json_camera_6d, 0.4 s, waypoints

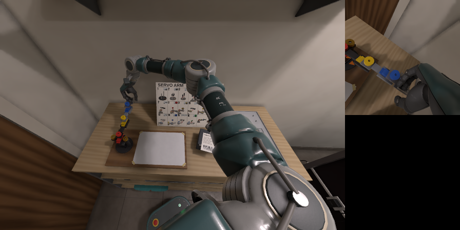R -237 -96 692, 20 64 74, -97 4 23, 19, tips 15 29 125, 24 64 125, 6 62 124, -10 40 66, -21 39 59. Base. Head -29 50. Camera 685, 0 -64 -77
{"arm": {"position": [-0.237, -0.096, 0.692], "rotation": [-0.115, 0.765, -0.634, -0.973, 0.041, 0.227], "gripper": 0.019, "thumb": [0.015, 0.029, 0.125], "index": [0.024, 0.064, 0.125], "middle": [0.006, 0.062, 0.124], "ring": [-0.010, 0.040, 0.066], "little": [-0.021, 0.039, 0.059]}, "base": [0.000, 0.000, 0.000], "head": [-0.507, 0.871]}

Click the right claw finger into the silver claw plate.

{"arm": {"position": [-0.236, -0.087, 0.704], "rotation": [-0.116, 0.763, -0.635, -0.972, 0.045, 0.231], "gripper": 0.020, "thumb": [0.015, 0.029, 0.125], "index": [0.024, 0.064, 0.125], "middle": [0.006, 0.065, 0.125], "ring": [-0.010, 0.040, 0.066], "little": [-0.021, 0.039, 0.059]}, "base": [0.000, 0.000, 0.000], "head": [-0.506, 0.872]}
